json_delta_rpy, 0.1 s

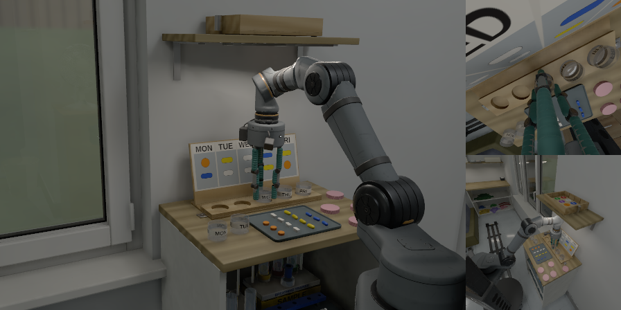R 418 -445 838, 0 0 -100, -50 -86 0, 44. Base. Camera 183 742 1253, 26 -93 -25, -96 -27 2

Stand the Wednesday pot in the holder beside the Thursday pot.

{"arm": {"position": {"x": -0.4, "y": 0.0, "z": -0.4}, "grip": 0.33}}
